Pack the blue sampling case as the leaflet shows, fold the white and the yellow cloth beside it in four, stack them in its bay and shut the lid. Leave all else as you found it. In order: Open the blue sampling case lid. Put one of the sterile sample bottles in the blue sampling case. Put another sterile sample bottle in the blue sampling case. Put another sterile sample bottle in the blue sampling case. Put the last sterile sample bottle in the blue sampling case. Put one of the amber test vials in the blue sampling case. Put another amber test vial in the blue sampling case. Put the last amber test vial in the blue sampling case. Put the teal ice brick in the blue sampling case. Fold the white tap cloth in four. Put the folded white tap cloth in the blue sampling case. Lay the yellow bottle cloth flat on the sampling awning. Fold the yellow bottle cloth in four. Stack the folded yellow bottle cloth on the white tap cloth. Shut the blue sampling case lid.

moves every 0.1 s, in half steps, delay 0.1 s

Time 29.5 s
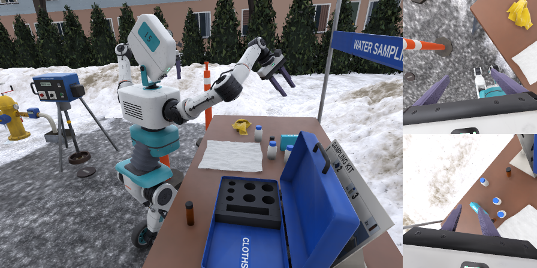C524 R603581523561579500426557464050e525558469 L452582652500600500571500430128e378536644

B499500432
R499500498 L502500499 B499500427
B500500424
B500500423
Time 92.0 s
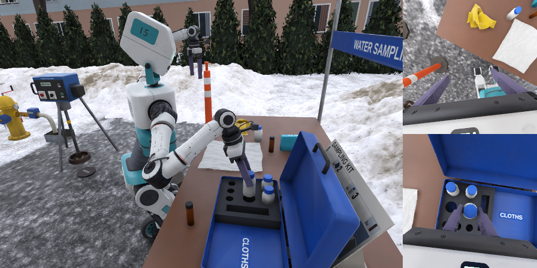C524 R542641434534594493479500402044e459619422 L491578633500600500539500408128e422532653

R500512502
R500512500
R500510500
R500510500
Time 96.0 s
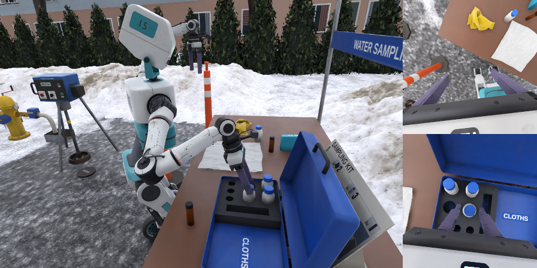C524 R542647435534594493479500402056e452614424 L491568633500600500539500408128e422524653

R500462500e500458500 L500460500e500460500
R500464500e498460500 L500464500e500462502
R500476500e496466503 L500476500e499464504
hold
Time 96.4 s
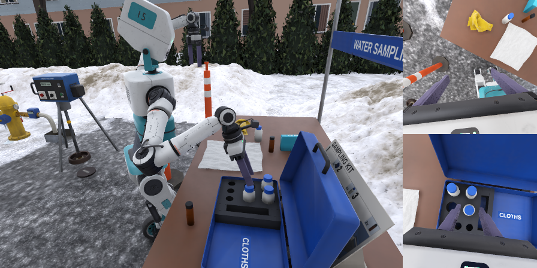C524 R542637435534594493479500402056e452605424 L491559633500600500539500408128e422514653

hold
hold
hold
R500498500
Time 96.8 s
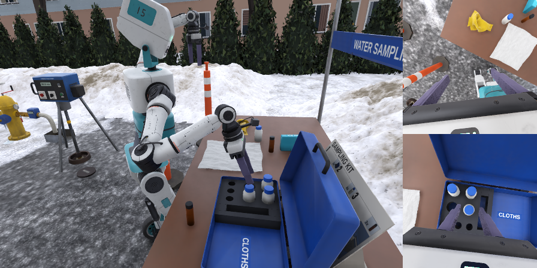C524 R542637435534594493479500402056e452603424 L491558633500600500539500408128e422512653

R500498502500500498510
R502500512499498496500
R505502521499496492500
R507502531498494486500
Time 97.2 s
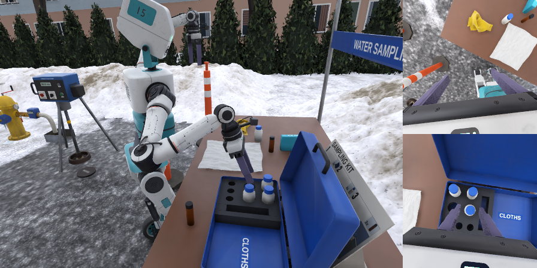C524 R542637436536593493480500402056e451603424 L491558633500600500539500408128e422512653

R508502541497492482500
R510504551497492480500
R513504561496490476500
R519504570496488474500
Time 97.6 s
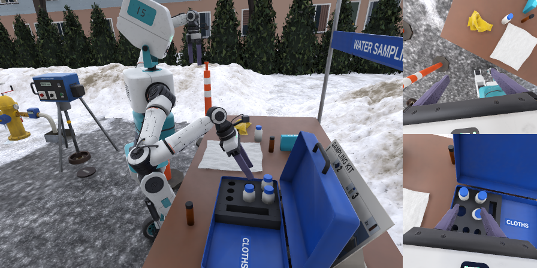C524 R544637446549587493486500401066e447607426 L491558633500600500539500408128e422512653

R522502578498486474500
R523500583499484480500
R524502587500484488500
R526504591501484494500
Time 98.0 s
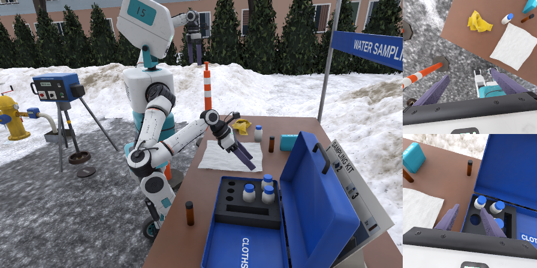C524 R549638464564577497496500400066e445611429 L491558633500600500539500408128e422512653

R526502593501482496500
R524502593502482498500
R524502593502482498500
R524502593502482498500
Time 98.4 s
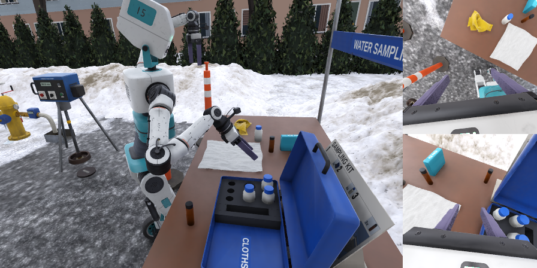C524 R555639485566575506509500400066e460607426 L491558633500600500539500408128e422512653

R524502587500484500500
R519500568500488500500e587440503
R512500551500492502500e566452506
R511500543502492502500e548476513
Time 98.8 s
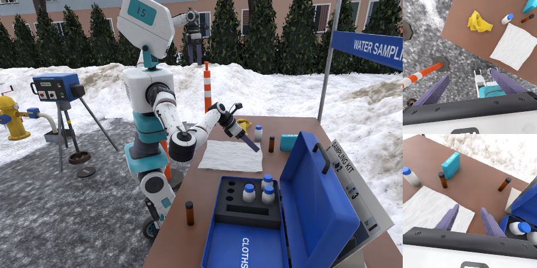C524 R559639501565575512519499402066e482595425 L491558633500600500539500408128e422512653

R512500541500492502500e536522523
R514500549499492504500e535576543
R515498560499492506500e544594564
R514498567497490509500e554578573
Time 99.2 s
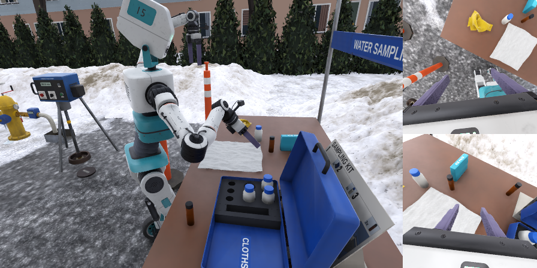C524 R562639511563576515524499403066e491600431 L491558633500600500539500408128e422512653

R518494576498488510500e565550579
R521490586498488512500e575532592
R524486589496488513500e574524598
R524486589496486511500e565512597
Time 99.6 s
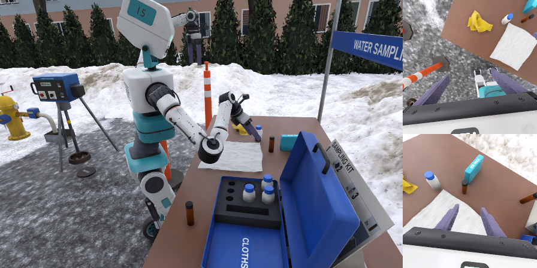C524 R566637529554582518533499406066e506612449 L491558633500600500539500408128e422512653

R524488589496486511500e561488584
R524492589498488512500e557476578
R525496587498488510500e547476580
R525500587498490510500e539478581
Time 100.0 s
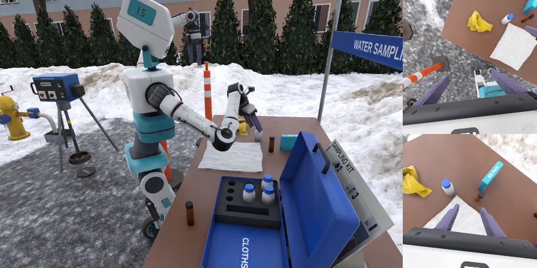C524 R571635547545587520541499409066e520611469 L491558633500600500539500408128e422512653

R529504587498492510500e536466577
R533508582497494509500e530466578
R534508576497496507500
R529512568497496507500
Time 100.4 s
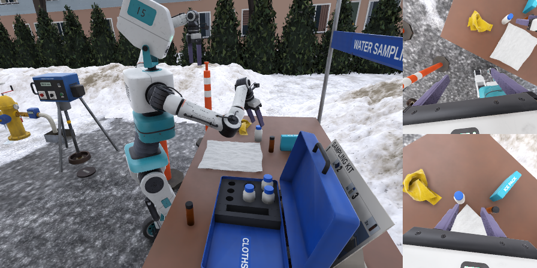C524 R578637568536591519548499412066e528604488 L491558633500600500539500408128e422512653

R525518557499498504500
R521522543500498502500
R517524532
R511520521
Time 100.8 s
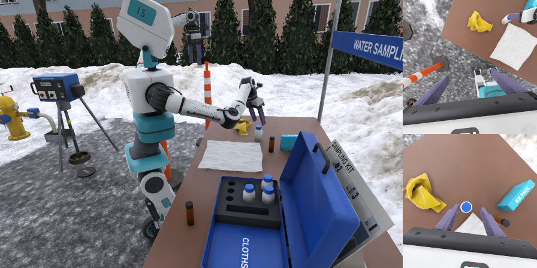C524 R583640579532593518550499413066e530601502 L491558633500600500539500408128e422512653

R506512511
hold
hold
hold
R500512500
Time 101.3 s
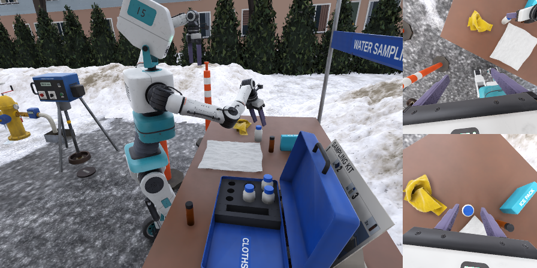C524 R584643582533593518550499413066e529601505 L491558633500600500539500408128e422512653

R498524500
R498530500
R498534500
R498536500
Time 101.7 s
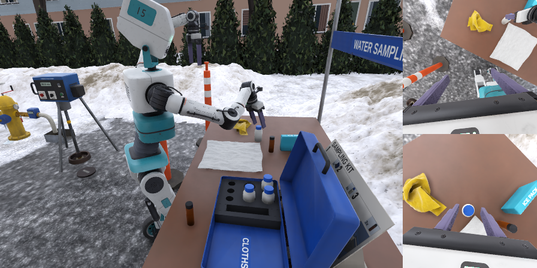C524 R584647582533593518550499413066e529603504 L491558633500600500539500408128e422512653

R498534502e490520502
R498532502502500502500
R498526502
R500514500500500500500
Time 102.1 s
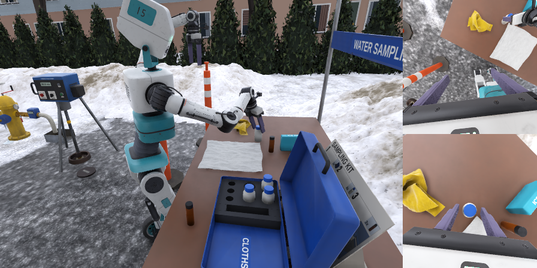C524 R583655582532593519550500413066e527607504 L491558633500600500539500408128e422512653

hold
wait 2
R500500500500500500496
hold
R500500500500500500496
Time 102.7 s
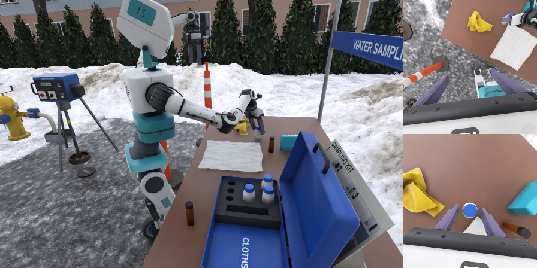C524 R583656582532593519550500413066e526607504 L491558633500600500539500408128e422512653

hold
R500500500500500500496
hold
R500500500500500500496
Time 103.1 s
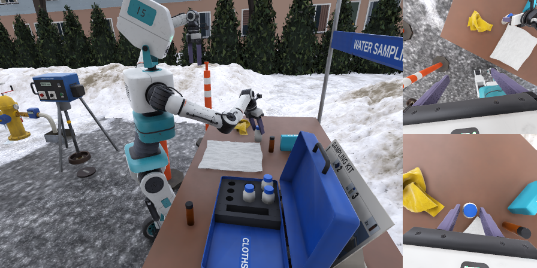C524 R583656582532593519550500413059e526607504 L491558633500600500539500408128e422512653

hold
R500500500500500500496
hold
R500500498500500500496
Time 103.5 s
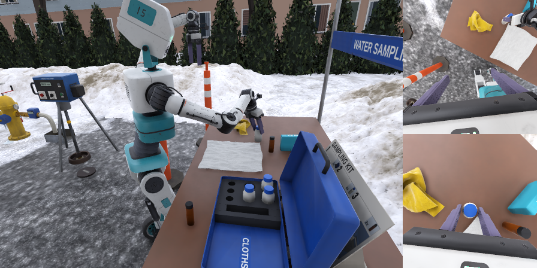C524 R583656582532593519550500413051e526607504 L491558633500600500539500408128e422512653

hold
R500500500500500500496
hold
R500500500500500500496
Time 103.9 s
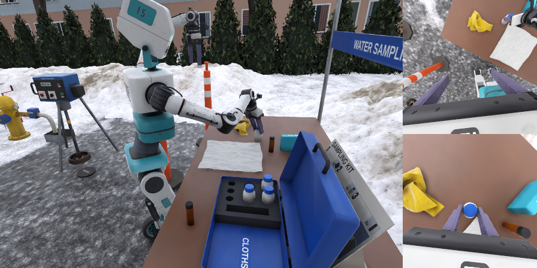C524 R583656582532593519550500413045e526607504 L491558633500600500539500408128e422512653

hold
R500500500500500500496
hold
R500500500500500500505
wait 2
R500490500
R500478500
R498466500
R495460497
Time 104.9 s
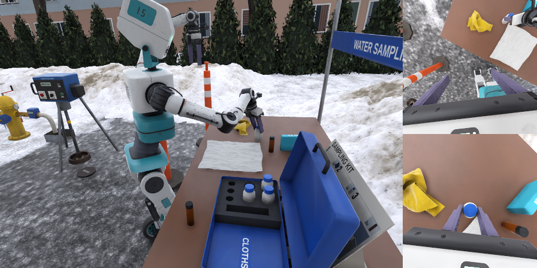C524 R583654582532593519550500413044e527606504 L491558633500600500539500408128e422512653

R493454491
R487452484500504500500
R478458465500508500500e502500471
R473468445500510500500
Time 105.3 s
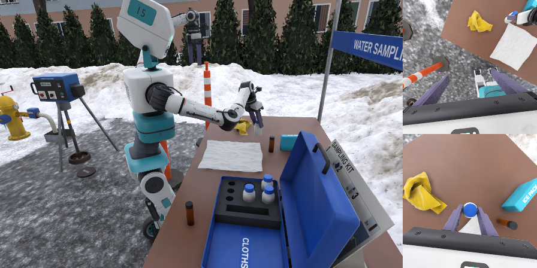C524 R582644580533593519549500413044e529603502 L491558633500600500539500408128e422512653

R472478434500510502500
R469484430498508502500
R471488428498508502500
R471490428500508502500 L500500500
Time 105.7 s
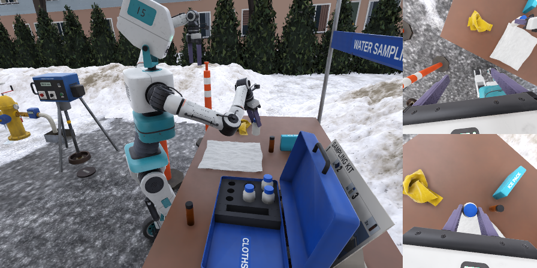C524 R575638566534593516542500409044e528605490 L491558633500600500539500408128e422512653

R473492427500508500500e489494429
R475494427498508500500e489486427
R476496425498508502500
R478498424498508502500
